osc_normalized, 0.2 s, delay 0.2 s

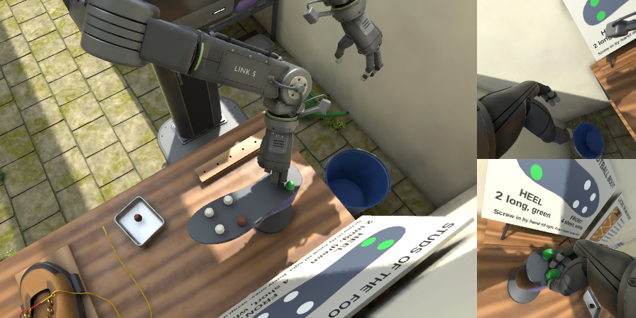R 542 -37 195, 0 0 -100, 75 -67 0, 17, tips 8 24 104, 20 53 105, 4 53 104, -8 35 47, -18 35 43. L 450 208 285, 1 -1 -100, -95 -32 0, 53, tips 13 -7 104, 20 -72 106, 5 -72 105, -8 -34 55, -18 -33 50. Base. Camera 762 -245 864, -39 20 -90, 52 86 -4

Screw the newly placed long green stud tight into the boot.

[0.001, -0.002, -0.003, 0.003, 0.000, 0.651, 0.57, 0.000, 0.000, 0.000, 0.000, 0.000, 0.000, 0.000, 0.000, 0.000, 0.000, 0.000, 0.000, 0.000, 0.000, 0.000, 0.001, -0.003, 0.000, 0.000, 0.000, 0.000, -0.31, 0.000, 0.000, 0.000, 0.000, 0.000, 0.000, 0.000, 0.000, 0.000, 0.000, 0.000, 0.000, 0.000, 0.000, 0.000, 0.000, 0.000, 0.000]
